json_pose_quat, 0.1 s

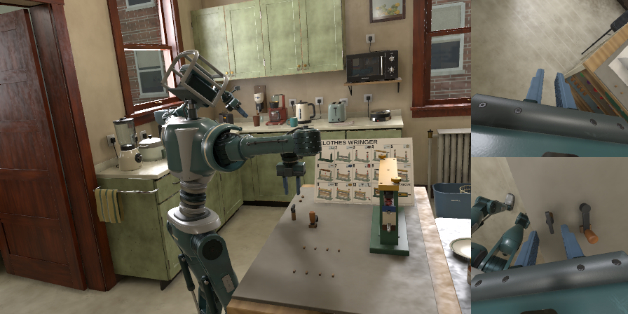R 321 -246 135, 0 0 -100, 59 -80 0, 38. L 531 392 386, 63 -16 -76, -25 -97 0, 20. Base. Camera -617 -1407 655, 49 84 -23, 85 -52 -10
{"right": {"position": [0.321, -0.246, 0.135], "rotation": [0.000, 0.950, 0.313, 0.002], "gripper": 0.038}, "left": {"position": [0.531, 0.392, 0.386], "rotation": [0.041, 0.931, -0.118, 0.342], "gripper": 0.020}, "base": [0.000, 0.000, 0.000]}

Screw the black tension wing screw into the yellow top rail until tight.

{"right": {"position": [0.319, -0.247, 0.127], "gripper": 0.028}}
